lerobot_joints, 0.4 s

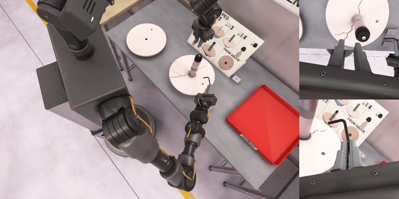R joints 23 44 -55 103 5 -6 0, 577 -165 191, 75 64 -16, 55 -47 69, 5. L joints 123 -7 -140 82 -40 39 -172, 575 43 345, 0 0 -100, 10 -100 0, 20. Torso joints 922. Base. Camera 124 -399 1086, 11 33 -94, 91 -41 -3
{"right_j1.pos": 22.5, "right_j2.pos": 44.1, "right_j3.pos": -55.0, "right_j4.pos": 103.4, "right_j5.pos": 4.8, "right_j6.pos": -5.8, "right_j7.pos": 0.2, "right_grip.pos": 4, "left_j1.pos": 123.3, "left_j2.pos": -6.6, "left_j3.pos": -139.6, "left_j4.pos": 82.2, "left_j5.pos": -39.6, "left_j6.pos": 39.4, "left_j7.pos": -172.4, "left_grip.pos": 18, "t1.pos": 922.0, "forward.pos": 0.0, "left.pos": 0.0, "turn_left.pos": 0.0}

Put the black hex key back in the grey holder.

{"right_j1.pos": 18.4, "right_j2.pos": 44.8, "right_j3.pos": -52.1, "right_j4.pos": 107.5, "right_j5.pos": 1.0, "right_j6.pos": -26.2, "right_j7.pos": 18.6, "right_grip.pos": 0, "left_j1.pos": 119.4, "left_j2.pos": -11.5, "left_j3.pos": -139.9, "left_j4.pos": 76.6, "left_j5.pos": -39.0, "left_j6.pos": 39.5, "left_j7.pos": -172.1, "left_grip.pos": 18, "t1.pos": 922.0, "forward.pos": 0.0, "left.pos": 0.0, "turn_left.pos": 0.0}
